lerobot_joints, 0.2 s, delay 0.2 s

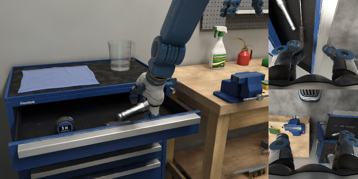R joints -31 38 15 73 -23 85 -41, 439 87 1273, 0 0 -100, 0 100 0, 115, tips 0 -72 116, 15 70 117, -15 70 117. L joints 53 24 9 120 -60 0 17, 399 470 997, 46 9 -88, -88 -11 -47, 43, tips 0 33 115, 15 -32 117, -15 -32 117. Torso joints 284. Camera -266 764 1319, 87 -34 -35, -36 -93 1
{"right_j1.pos": -31.0, "right_j2.pos": 38.2, "right_j3.pos": 14.7, "right_j4.pos": 73.0, "right_j5.pos": -23.4, "right_j6.pos": 84.8, "right_j7.pos": -40.9, "right_grip.pos": 100, "right_thumb_x.pos": 0.0, "right_thumb_y.pos": -71.6, "right_thumb_z.pos": 115.8, "right_index_x.pos": 15.3, "right_index_y.pos": 70.4, "right_index_z.pos": 117.4, "right_middle_x.pos": -15.3, "right_middle_y.pos": 70.4, "right_middle_z.pos": 117.4, "left_j1.pos": 53.0, "left_j2.pos": 23.6, "left_j3.pos": 9.3, "left_j4.pos": 119.5, "left_j5.pos": -60.5, "left_j6.pos": 0.3, "left_j7.pos": 17.2, "left_grip.pos": 37, "left_thumb_x.pos": 0.0, "left_thumb_y.pos": 33.3, "left_thumb_z.pos": 115.4, "left_index_x.pos": 15.4, "left_index_y.pos": -31.9, "left_index_z.pos": 117.2, "left_middle_x.pos": -15.0, "left_middle_y.pos": -32.0, "left_middle_z.pos": 117.1, "t1.pos": 283.8}

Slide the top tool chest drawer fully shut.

{"right_j1.pos": -31.0, "right_j2.pos": 38.2, "right_j3.pos": 14.7, "right_j4.pos": 72.8, "right_j5.pos": -23.4, "right_j6.pos": 85.0, "right_j7.pos": -41.0, "right_grip.pos": 100, "right_thumb_x.pos": 0.0, "right_thumb_y.pos": -71.6, "right_thumb_z.pos": 115.8, "right_index_x.pos": 15.3, "right_index_y.pos": 70.4, "right_index_z.pos": 117.4, "right_middle_x.pos": -15.3, "right_middle_y.pos": 70.4, "right_middle_z.pos": 117.4, "left_j1.pos": 93.0, "left_j2.pos": 26.4, "left_j3.pos": 44.1, "left_j4.pos": 123.0, "left_j5.pos": -58.0, "left_j6.pos": 6.7, "left_j7.pos": -3.6, "left_grip.pos": 37, "left_thumb_x.pos": 0.0, "left_thumb_y.pos": 32.8, "left_thumb_z.pos": 115.2, "left_index_x.pos": 15.4, "left_index_y.pos": -31.2, "left_index_z.pos": 117.3, "left_middle_x.pos": -15.0, "left_middle_y.pos": -32.3, "left_middle_z.pos": 117.2, "t1.pos": 282.8}
